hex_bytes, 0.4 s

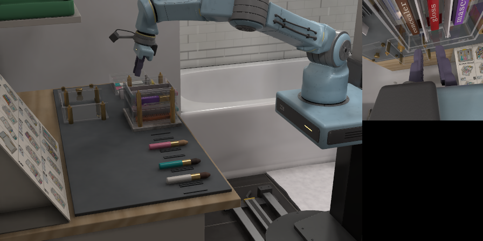R -146 496 1576, -28 96 -8, 24 -1 -97, 20. Base. Camera 665, 0 39 92, 100 1 0

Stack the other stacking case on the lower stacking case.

7C17B07A676B8895B5B80800800800
